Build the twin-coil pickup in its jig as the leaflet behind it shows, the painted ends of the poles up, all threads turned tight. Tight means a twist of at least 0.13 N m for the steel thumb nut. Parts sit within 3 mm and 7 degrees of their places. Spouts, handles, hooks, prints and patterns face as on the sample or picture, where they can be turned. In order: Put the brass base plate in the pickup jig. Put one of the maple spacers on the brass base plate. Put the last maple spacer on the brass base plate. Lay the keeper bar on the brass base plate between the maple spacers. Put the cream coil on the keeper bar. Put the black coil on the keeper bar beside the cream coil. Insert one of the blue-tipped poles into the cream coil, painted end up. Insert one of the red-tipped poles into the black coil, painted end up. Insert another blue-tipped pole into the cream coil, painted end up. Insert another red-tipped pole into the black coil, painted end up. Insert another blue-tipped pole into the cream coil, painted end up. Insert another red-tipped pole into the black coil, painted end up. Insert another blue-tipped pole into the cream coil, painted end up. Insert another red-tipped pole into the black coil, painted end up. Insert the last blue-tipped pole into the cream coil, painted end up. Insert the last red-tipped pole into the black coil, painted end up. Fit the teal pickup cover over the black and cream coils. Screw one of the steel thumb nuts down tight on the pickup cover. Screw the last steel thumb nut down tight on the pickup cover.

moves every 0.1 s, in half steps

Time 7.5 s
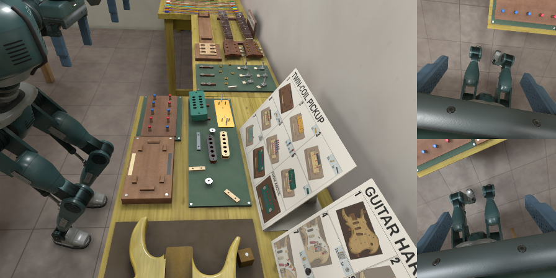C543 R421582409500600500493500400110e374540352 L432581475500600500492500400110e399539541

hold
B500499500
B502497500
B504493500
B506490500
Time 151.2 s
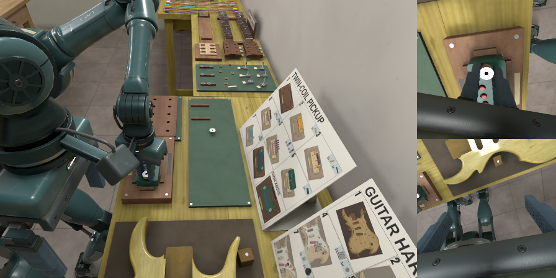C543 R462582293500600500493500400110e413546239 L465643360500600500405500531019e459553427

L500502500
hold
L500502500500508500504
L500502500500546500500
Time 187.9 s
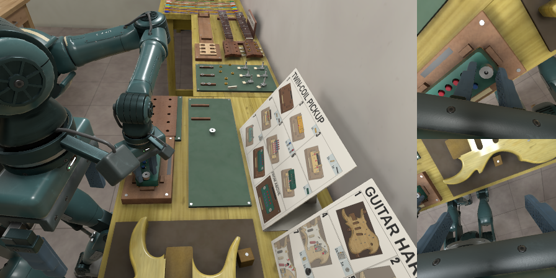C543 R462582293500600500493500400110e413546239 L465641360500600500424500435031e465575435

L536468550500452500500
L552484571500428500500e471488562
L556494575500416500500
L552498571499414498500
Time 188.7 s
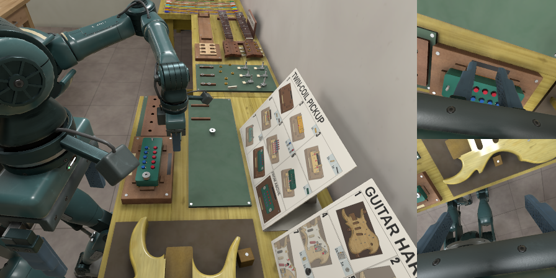C543 R462582293500600501493501400110e413546239 L484636385500600500520500402031e454573454

L542498558500414500500e480498524
L541498556499416498500e483500521
L544500557499414498500
L544500557500414500500
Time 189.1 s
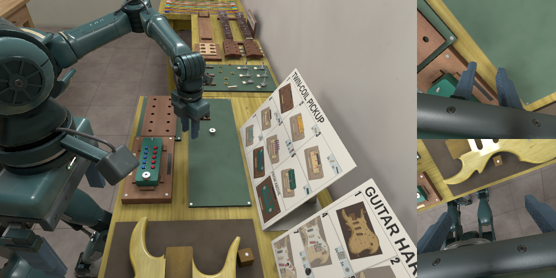C543 R462582293500600501493501400110e413545239 L492636396500600500568500427031e451573459

L543502560500414500500
L545504561500416500500
L547510564500414500500e493500508
L546524562500416500500
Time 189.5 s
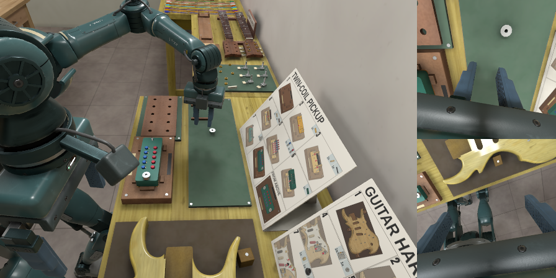C543 R462582293500600500493500400110e413546239 L503637410499600499599500488031e449574462

L544542559501418497500
L534556546502430499500
L518556525502450499500
L506540508499472498500
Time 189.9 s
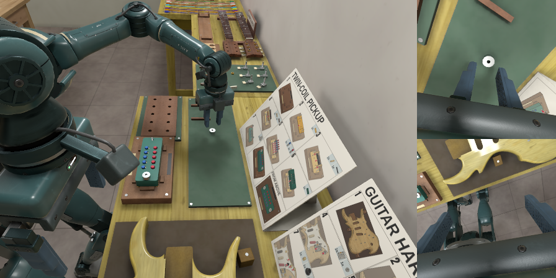C543 R462582293500600500493500400110e413546239 L510646419500600500594500534031e450578462

L503518501499488498500
L500504500
hold
hold
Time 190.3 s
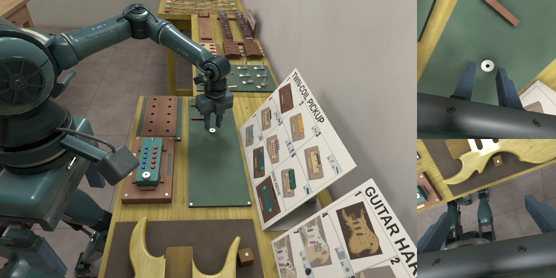C543 R462582293500600500493500400110e413546239 L510649419500600500591500542031e450579462

L501516502500502500500
L502530504
L500530504
L501518502
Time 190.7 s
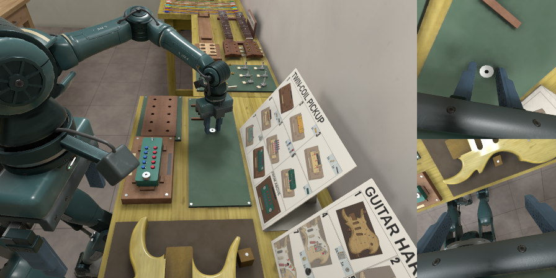C543 R462582293500600500493500400110e413546239 L510653420500600500591500542031e450581462

L500508500
hold
hold
L500500500500500500483
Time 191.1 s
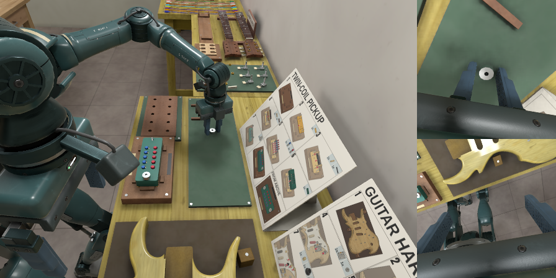C543 R462582293500600500493500400110e413546239 L510655420500600500591500542031e450582462

hold
hold
hold
L500496500500498500500
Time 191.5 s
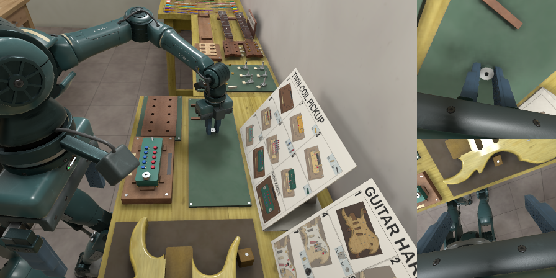C543 R462582293500600500493500400110e413546239 L510655420500600499591500542020e450582462

L497480499500486500500
L494460496500470500500
L482444490500448500500
L470438483500428500500e484468509
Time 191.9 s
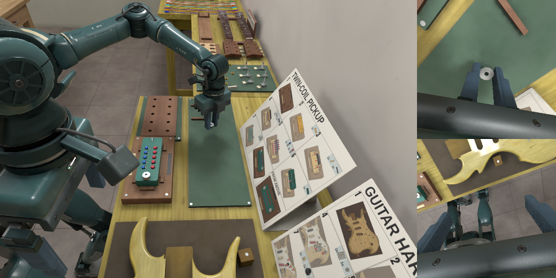C543 R462582293500600500493500400110e413546239 L509648419500600500580500559020e449579463

L459446477500418500500e481466511
L453462475500416500500
L451476474500416500500
L450484472500418500500
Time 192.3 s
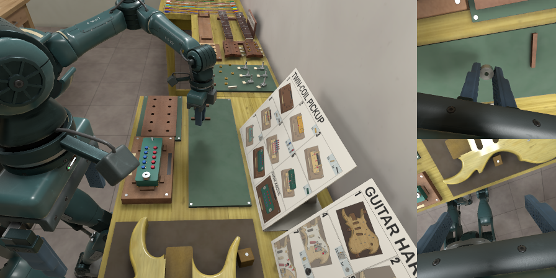C543 R462582293500600500493500400110e413546239 L498639414501600500527500596020e445574466

L450490472500416500500
L450494472500416500500e489486505
L451498474498416501500e489486505
L448500473498416501500e491488504
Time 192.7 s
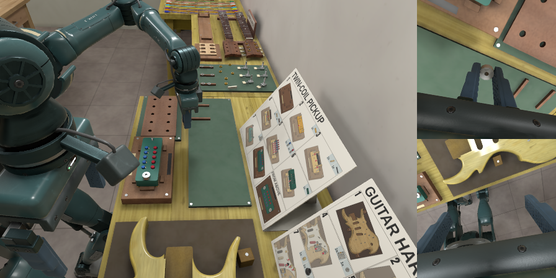C543 R462582293500600500493500400110e413546239 L488638408500600500467500594020e442571467

L450500472500418500500e493488503
L450500472500416500500
L446500469500414500500
L442500469498416501500
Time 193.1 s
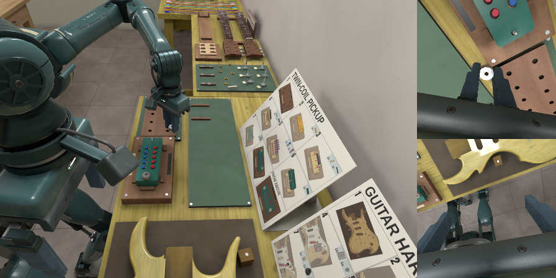C543 R462582293500600500493500400110e413546239 L476638402500600500420500560020e441569467

L439500467498416501500
L436502466498420501500e499480494
L447506471500438500500e504482489
L462510480500456500500
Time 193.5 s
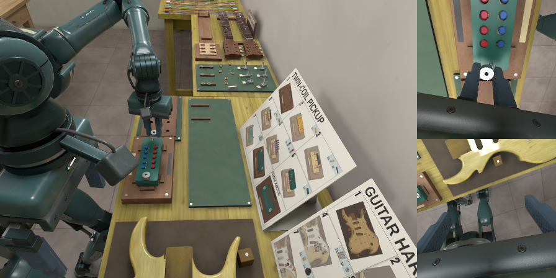C543 R462582293500600500493500400110e413546239 L465638397500600500402500517020e441566466

L480510489498478501500
hold
L500500500500498500500
hold
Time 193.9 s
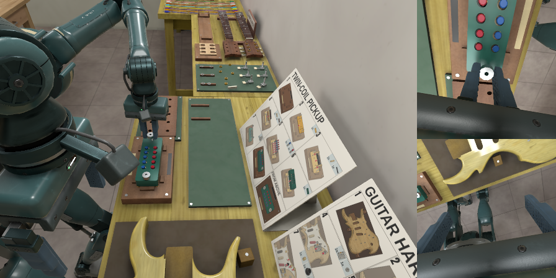C543 R462582293500600500493500400110e413546239 L463639395500600500400500507020e442566466

L500500500
hold
L502502508
L504502514
L502504510
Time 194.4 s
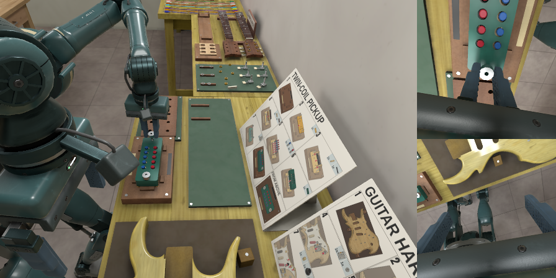C543 R462582293500600500493500400110e413546239 L463640397500600500400500507020e441567467

L500506504
L500508500
L500508500
L500510500
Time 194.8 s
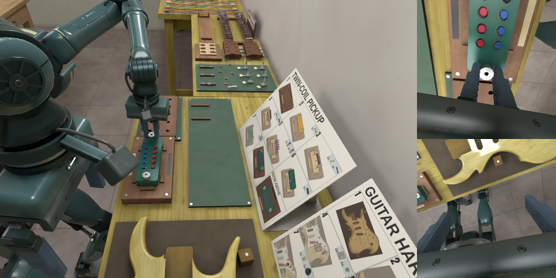C543 R462582293500600500493500400110e413546239 L463641397500600500400500507020e441567467

L500510500
L500508500
hold
hold
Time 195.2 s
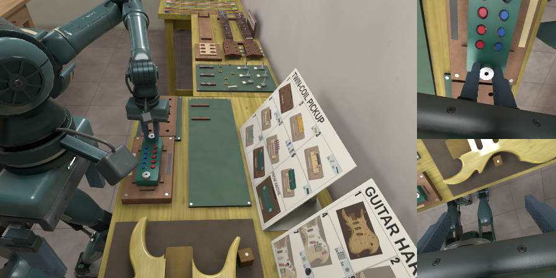C543 R462582293500600500493500400110e413546239 L463642397500600500400500507020e441568467

L500500500500546500500
L500500500500592500500e502504499
L502500499500612500500
L502500499500614500500
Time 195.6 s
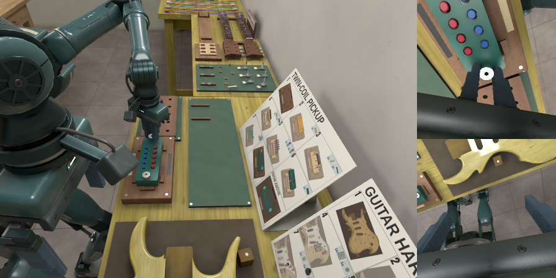C543 R462582293500600500493500400110e413545239 L463642397500600500423500563020e441569467

L502500499500614500500e502506499
L502500499500614500500
L502502499500616500500
L502502499500616500500e502504499
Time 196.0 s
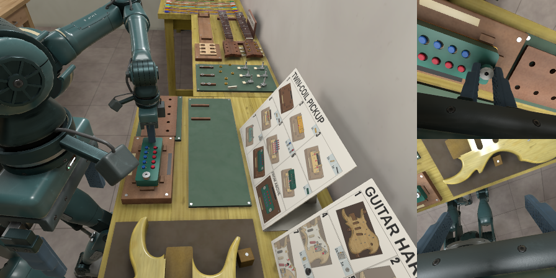C543 R462582293500600500493500400110e413545239 L463642397500600499484501599020e442571467

L502502499500616500500
L502502499502614499500
L502502499502614499500
L501502497500616500500e502502499
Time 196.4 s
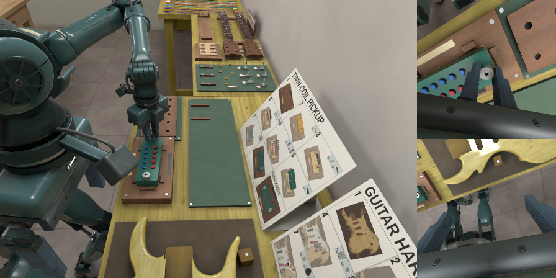C543 R462582293500600500493500400110e413545239 L463643397500600499569500572020e442572468

L502502499500614500500
L501502497500614500500
L499502498500614500500
L499502498500614500500e502502499
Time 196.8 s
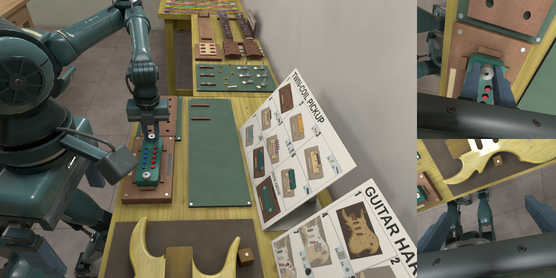C543 R462582294500600500493500400110e413546239 L463643397500600500600500499020e442573468

L499502498500616500500
L499502498500616500500
L499502498500616500500e502504499
L499502498500614500500
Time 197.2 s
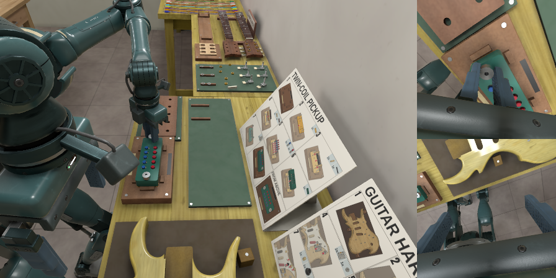C543 R462582294500600500493500400110e413545239 L463643397500600500567500426020e442574468

L500502500500616500500
L498502501500614500500e498502501
L498502501500616500500
L498502501501616502500
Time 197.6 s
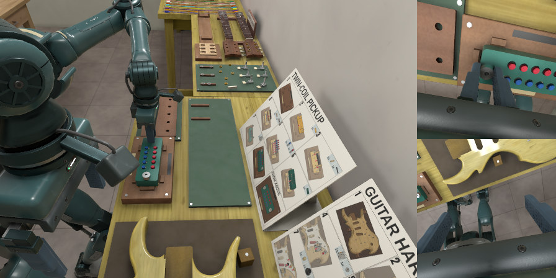C543 R462582293500600501493501400110e413546239 L463643397500600499491499400020e442574468

L500502500500614500500
L500502500500614500500e502504499
L500502500502616499500
L501502502500608500500
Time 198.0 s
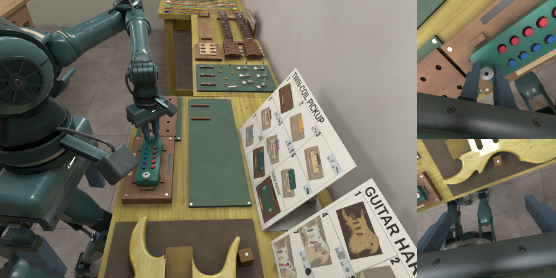C543 R462582293500600500493500400110e413545239 L463643397500600499421500439020e442576469

L501502502500570500500
hold
hold
hold
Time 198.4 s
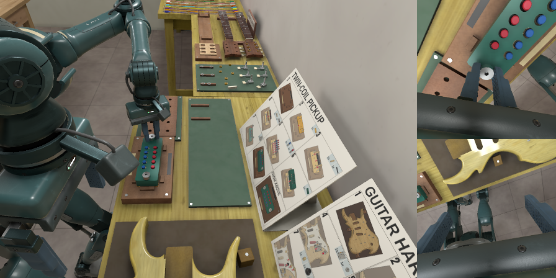C543 R462582293500600500493500400110e413545239 L463643397500600499410500456020e442577469

L500502500500454500510e499490498
L500502500500408500508
L499500498500384500500
L499500498500384500500
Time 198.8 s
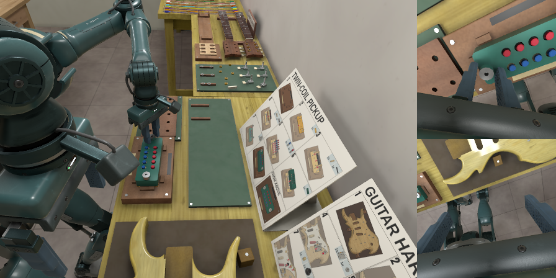C543 R462582293500600501493501400110e413546239 L463643397500600499453499412028e442576469

L499500498500384500500e502490495
L500500500500384500500
L502500499500382500500
L502500499500382500500
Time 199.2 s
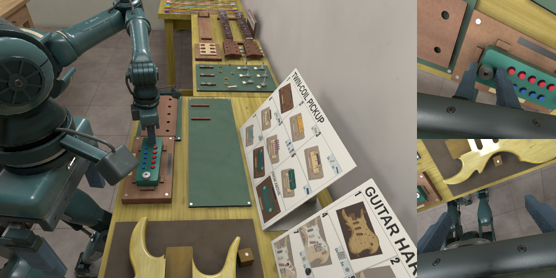C543 R462582293500600500493500400110e413546239 L463643397500600500533500406028e442575468

L502500499500384500500e501492497
L500500500500382500500
L500500500500384500500
L500500500500384500500e499494498
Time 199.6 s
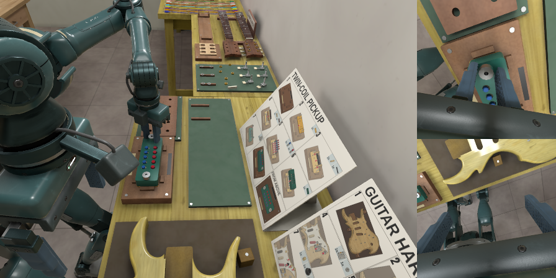C543 R462582293500600500493500400110e413545239 L463643397499600500592500461028e442574468

L502500499502384499500
L500500500502384499500
L500500500499384498500e496492502
L501500502499384498500
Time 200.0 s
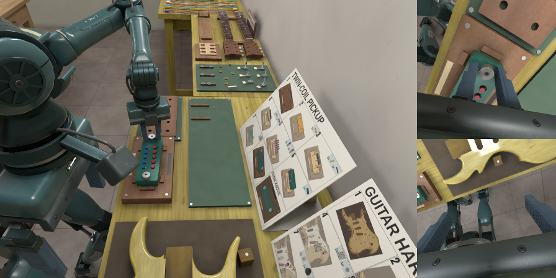C543 R462582293500600500493500400110e413546239 L463643397500600500591500542028e442572467

L500498500500384500500
L500500500500382500500
L500500500500384500500e499492498
L500500500500384500500
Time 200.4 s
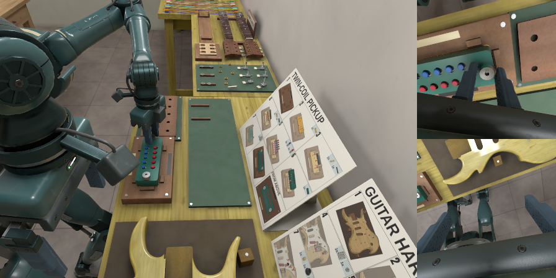C543 R462582293500600500493500400110e413546239 L463643397500600500539500592028e442571467

L500500500500384500500
L500500500500382500500e499492498
L500500500500384500500
L500500500502386499500
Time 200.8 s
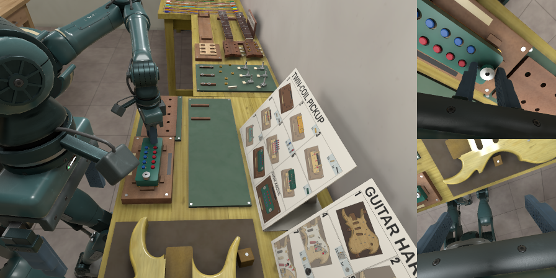C543 R462582293500600500493500400110e413545239 L463643397499600499449500586028e442570467

L498500501502384499500e499492498
L498500501499384498500
L500500500499384498500
L502500499500390500500e501492497
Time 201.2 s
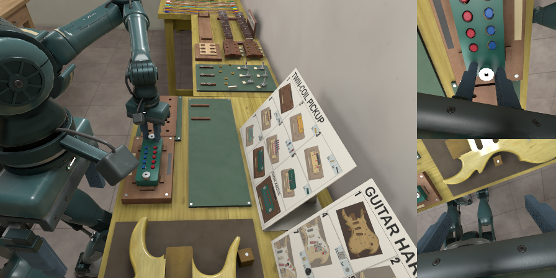C543 R462582293500600500493500400110e413546239 L463643397500600500402500521028e442569467

L502500499500430500500
hold
L498500501500496500500
hold
hold
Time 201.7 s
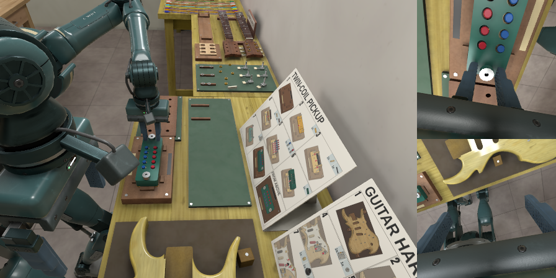C543 R462582293500600500493500400110e413546239 L463643397500600500400500500028e442568466

L500500500500546500486
L500500500501592502500e501504502
L500502500501614502500
L500500500500616500500
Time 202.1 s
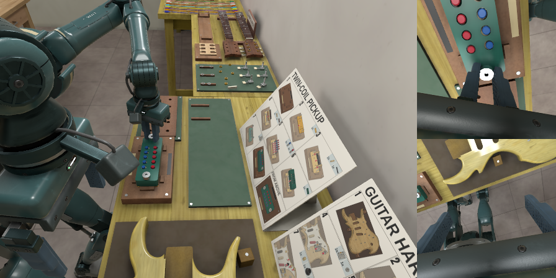C543 R462582293500600501493501400110e413546239 L463643397500600500413500550019e442569467

L500500500500616500500e501506502
L502500499500618500494
L502500499500618500500
L502500499500616500500e500504500
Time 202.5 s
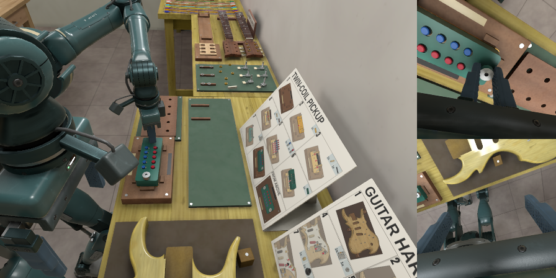C543 R462582293500600500493500400110e413545239 L463643397500600500478500598019e442571467

L502500499500616500500
L502500499500616500500
L502500499500616500500e502502499
L502500499500616500500
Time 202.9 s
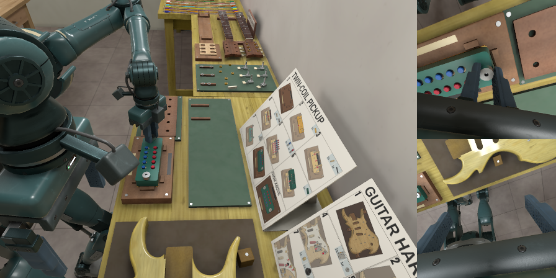C543 R462582294500600500493500400110e413546239 L463643397500600500557500582019e442572468

L502500499500618500500
L502500499500618500500
L501500497500616500500e503502497
L501500497500616500500
